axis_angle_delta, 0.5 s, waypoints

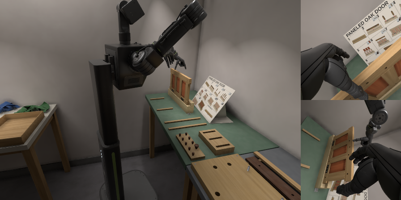R 395 44 424, 28 -11 -95, 60 79 9, 63, tips 13 2 104, 18 77 105, 3 77 105, -11 77 102, -23 78 90. L 648 222 340, -1 -9 -100, -92 38 -2, 59, tips 12 9 104, 13 -89 104, 5 -36 66, -9 -34 59, -18 -32 57. Base. Camera -272 -905 640, 44 81 -39, 88 -48 0

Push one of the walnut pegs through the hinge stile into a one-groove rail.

right position: 0.0 0.0 0.0; gripper: 6.3; thumb: 0.0 0.0 0.0; middle: 0.0 0.0 0.0; ring: 0.0 0.0 0.0
left position: 0.0 0.0 1.2; gripper: 6.0; thumb: 0.0 0.1 0.0; index: 0.0 0.0 0.0; middle: 0.0 0.0 -0.3; ring: 0.0 0.0 -0.4; little: 0.0 -0.1 -0.6
base: 0.0 0.0 0.0
